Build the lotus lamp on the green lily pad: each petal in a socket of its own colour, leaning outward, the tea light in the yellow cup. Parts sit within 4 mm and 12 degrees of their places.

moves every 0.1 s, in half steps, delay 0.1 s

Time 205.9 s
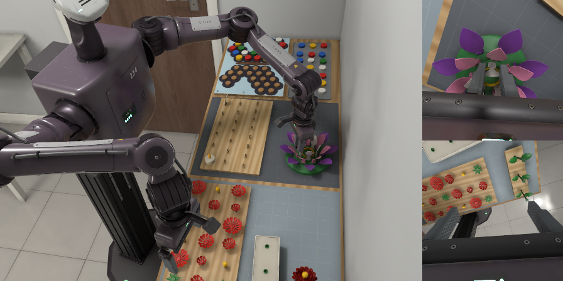C546 R466706361500600500459500409110e392619360 L552780492496600498479501598021e508678541

L498508499
L498504499
L498500501
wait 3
L498498501500500500510
L498500501500500500508
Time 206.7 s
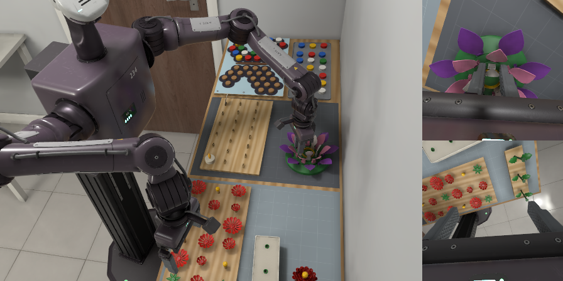C546 R466706361500600500459500409110e392619360 L552781492496600498479501598021e508679540

hold
L498498499
hold
hold
L498492501
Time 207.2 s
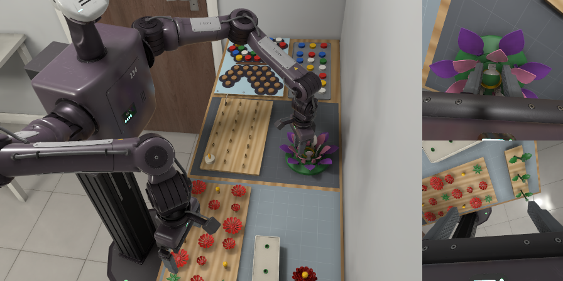C546 R466706361500600500459500409110e392619360 L552781492496600498479501598029e508679540

L498482501
L494460505500498500500
L491434508500494500500
L481434524500480500500
L467452542500460500500
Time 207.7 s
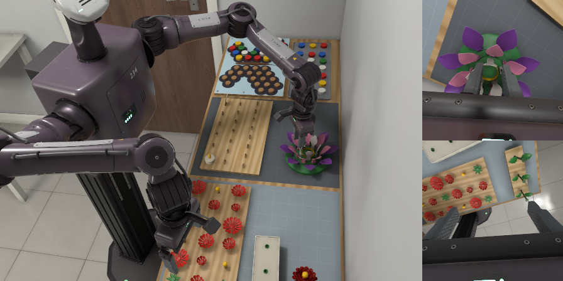C546 R466706360500600500459500409110e391619360 L550769494496600498472501596029e506674547

L450474565502440501504
L437490580502424501500
L432498591500416500500
L429500592500414500500
L428500589502414501500
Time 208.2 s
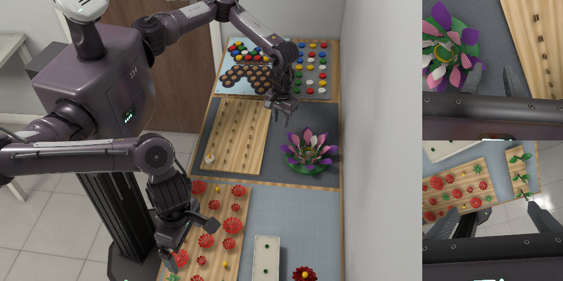C546 R466705361500600500459500409110e392619360 L534766516499600497416501554033e490673572

L431500588502414501500
L430500590502414501500
L428498591502414501500
L428498589502414501500
L428500589499412502500e403482540
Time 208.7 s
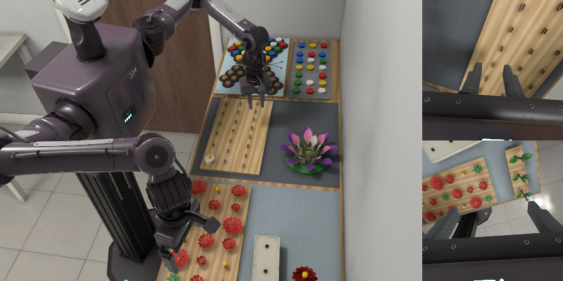C546 R466705361500600500459500409110e392619360 L516766539501600498402501481033e470669587

L428500591499412502500e397484532
L430498590501414502500e400486523
L431502586501418502500e404484514
L434512583502422501500e413484506
L444526569502434501500e437492500
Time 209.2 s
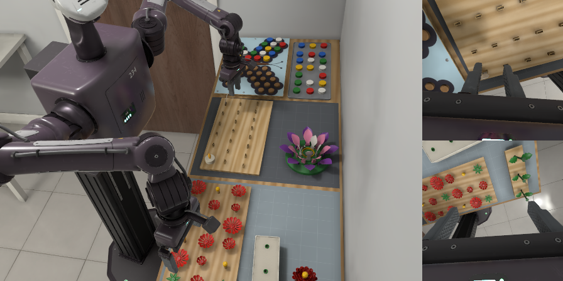C546 R466705361500600500459500409110e392619360 L495768566501600499454500411033e436663595

L461542549499454502500e475498499
L477544529499472502500e500504500
L490530512
L498514501
L496504499501500498500
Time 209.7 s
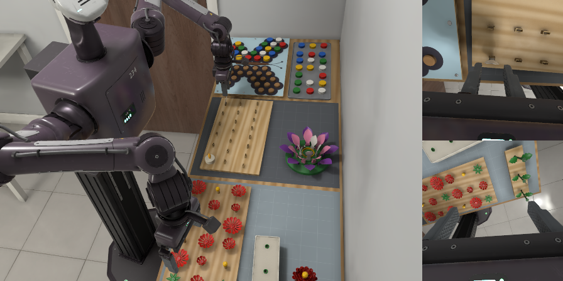C546 R466705361500600500459500409110e392619361 L490776574500600499477499403033e433663595

hold
hold
hold
hold
hold
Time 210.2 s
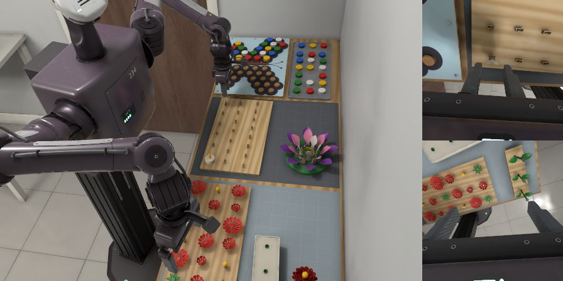C546 R466705361500600500459500409110e392619360 L489777574500600499477500403033e433663595

L501498498
L501498498
hold
hold
L498508499
L500518500502500501500
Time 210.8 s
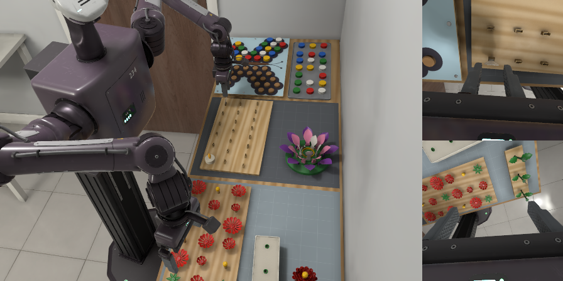C546 R466705361500600500459500409110e392619361 L490777573500600499477500403033e433663595

L500524500
L498528499
L498526499500500500500
L498520499500500500496
L498512499
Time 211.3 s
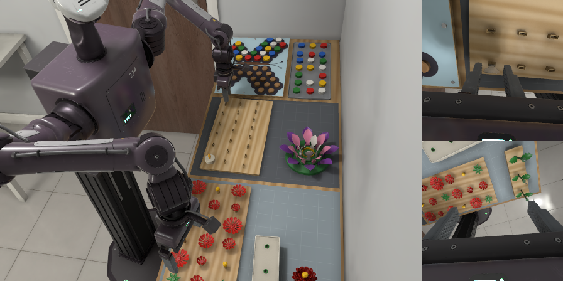C546 R466706361500600500459500409110e392619361 L490784573500600500477500403033e439664595

L498506499
hold
L498500499500500500496
hold
L498500499500500500496
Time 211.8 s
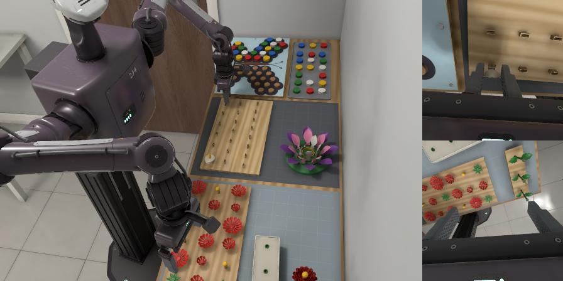C546 R466705361500600500459500409110e392619361 L490786573500600500477500403027e441665595

hold
L498498499500500500496
L498498499500500500506
L498498499500500500506
L498496499500500500506
L498496499501500498506
hold
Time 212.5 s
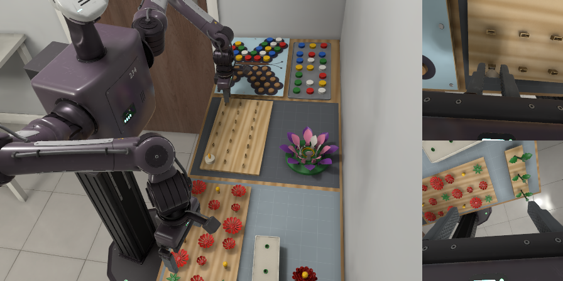C546 R466705361500600500459500409110e392619361 L490786574499600500477500403023e441665595

L496498499500500500506
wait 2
L498498499500500500506
hold
L498498501
L496498501
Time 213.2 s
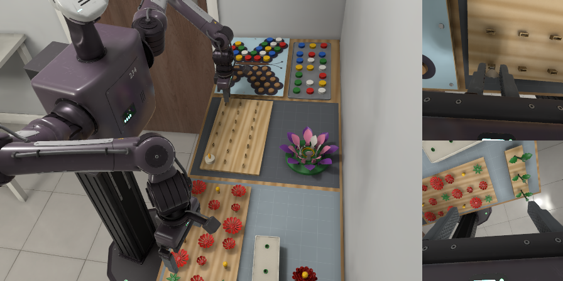C546 R466705361500600500459500409110e392619361 L490785573500600500477500403021e440665595

hold
hold
hold
L498486499
L498472499
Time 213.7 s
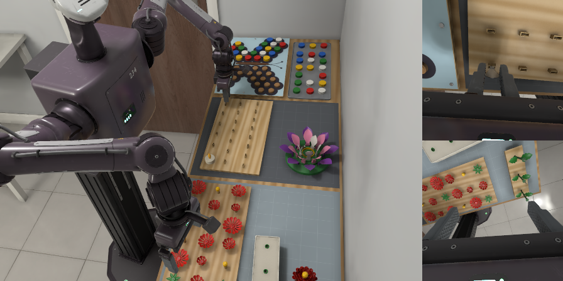C546 R466705361500600500459500409110e392619361 L490785574500600500477500403021e440665595

L501446496500506500500e473494500
L507426490500514500500e465494500
L519432476500534500500
L532448461500558500500
L546470449498580499500
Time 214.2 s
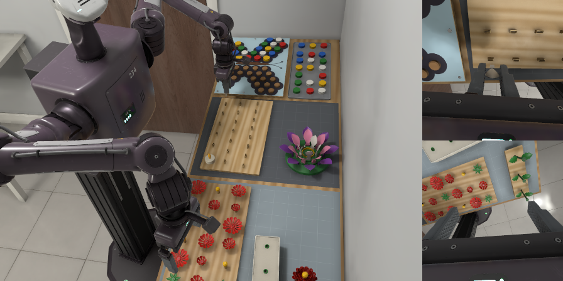C546 R466706361500600500459500409110e392619361 L492771571500600500464500407021e434663595

L555490439498594499500
L558498436499600498500
L557500433499602498500
L554498435499602498500
L556498435498602499500
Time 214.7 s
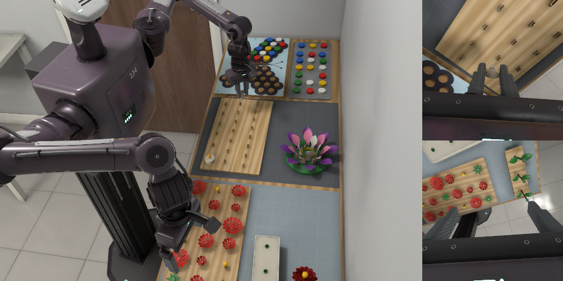C546 R466706361500600500459500409110e392619361 L508767555500600498405500469021e453665593

L556498435498602499500
L556498435498602499500
L556498435498602499500
L556498435498600499500e581516451
L556498435500600500500e579508442
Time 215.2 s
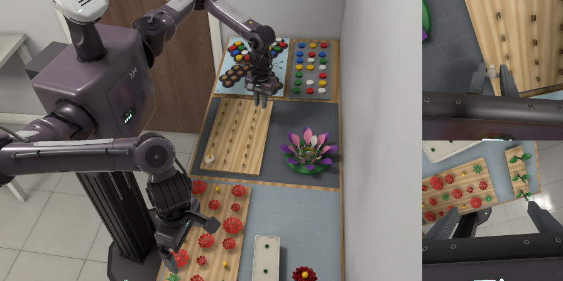C546 R466706361500600500459500409110e392619361 L524767537498600497422500563021e475671585

L558496438500602500500
L556498437500604500500
L556496437500604500500
L554498437499602502500e563496418
L554500437499600502500e559480411
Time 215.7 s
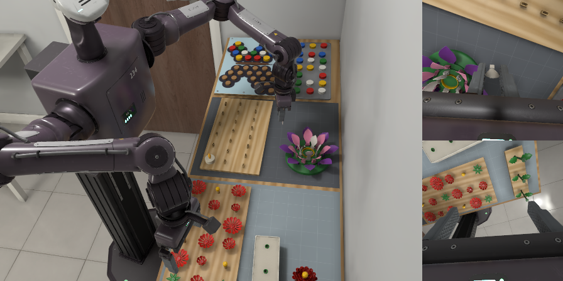C546 R466706361500600500459500409110e392619360 L541767519495600501510500600021e495674567

L555498439500596500500e550472408
L551498446501588498500e542478414
L536510461501568498500
L522522475501544498500
L510524488500522500500
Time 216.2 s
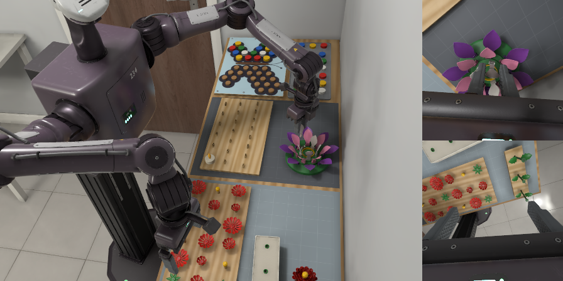C546 R466706360500600500459500409110e392619360 L555768503496600505581500559021e507669545

L502518499500508500500
hold
L498502501
hold
hold
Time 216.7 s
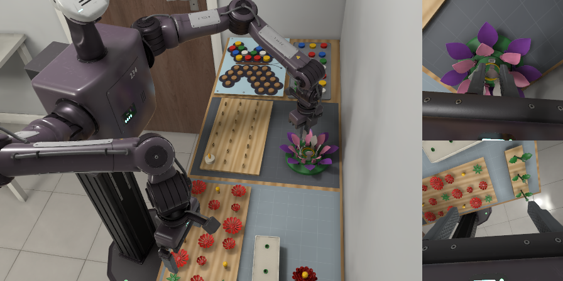C546 R466706361500600500459500409110e391619360 L557773502497600506587500550021e508671541

L498506501496500499500
L497514503492500498500
L497520503493500496500
L495522503493500496500
L496518501
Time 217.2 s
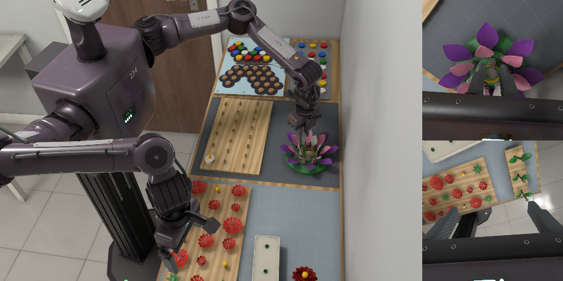C546 R466706361500600500459500409110e391619360 L557777502499600501587500550021e507673545

L498514499
L498514499
L498512499
L498506499
L498504501
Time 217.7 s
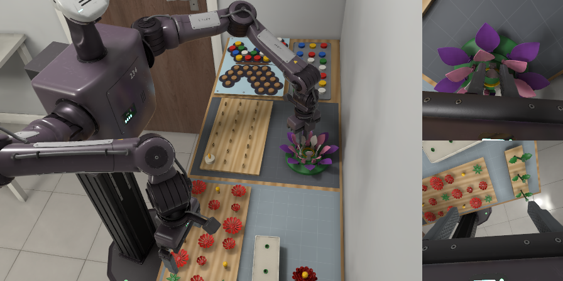C546 R466706361500600500459500409110e392619360 L557781502500600500587500550021e507675544

hold
hold
hold
L498498501500500500510
L498498501500500500508
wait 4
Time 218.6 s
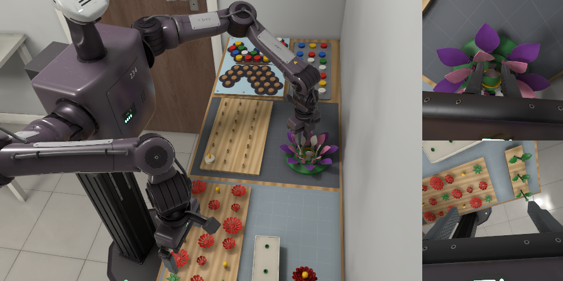C546 R466706361500600500459500409110e391619360 L557781502500600500587500550030e507675544

L498492499
L498480499
L498464501
L498448501500498500500
L488452499500490500500
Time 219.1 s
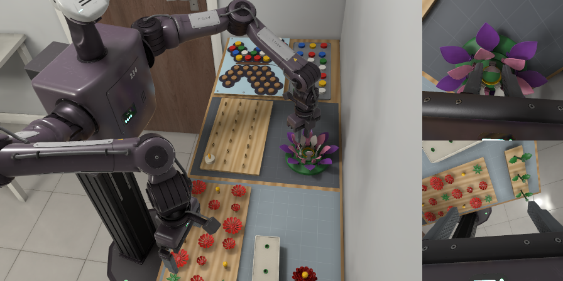C546 R466706361500600500459500409110e392619360 L557777502500600500587500550029e507673545

L475474499500474500500
L456492500500450500496
L436498498499426502500
L420500495499408502500
L411498497500396500496
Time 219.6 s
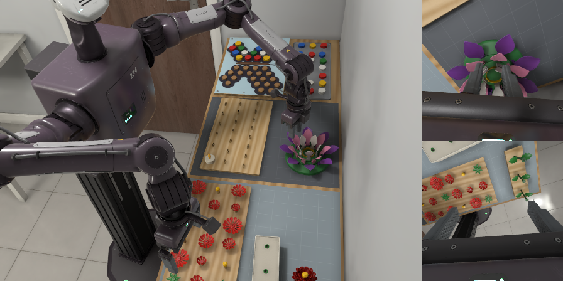C546 R466706361500600500459500409110e392619360 L548771502499600499562501578028e503672553

L407498496500392500500e480510534
L407500496500392500500e481508528
L408500494500390500500e483510524
L407500496499390502500e484510520
L407500496499390502500e487508515
